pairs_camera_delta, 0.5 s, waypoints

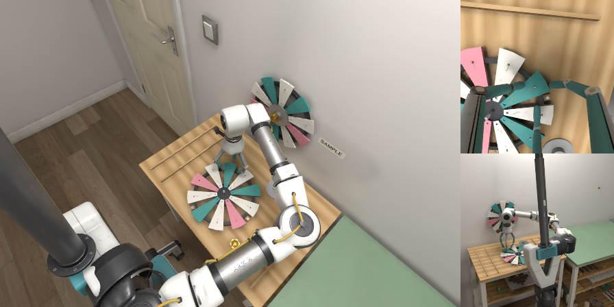R 9 53 965, -1 55 84, 95 -25 17, 57, tips 0 -35 200, 30 17 199, -30 17 200. Camera 867, 1 -56 -83

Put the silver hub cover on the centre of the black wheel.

position x=+161 y=+61 z=-45 rotation rx=-0.8 ry=+2.5 rz=+3.3 grip=+1 thumb thumb_x=+0 thumb_y=-1 thumb_z=+0 index index_x=+0 index_y=+0 index_z=+0 middle middle_x=+0 middle_y=+0 middle_z=+0
